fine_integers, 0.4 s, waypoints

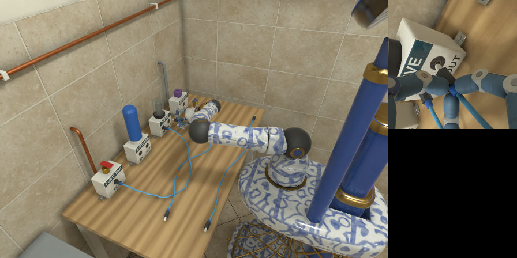R 661 -219 64, 82 1 -57, -57 0 -82, 9, tips 0 -13 132, 12 5 132, -11 5 132. Camera 81 756 907, 35 -70 -63, -91 -42 -3
66133,-21914,6364,-16405,16322,-8494,948,0,-1285,13151,1200,490,13196,-1123,531,13195

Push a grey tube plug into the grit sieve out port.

66620,-21660,6138,-16383,16340,-8513,0,0,-1256,13173,607,491,12897,-613,441,12888
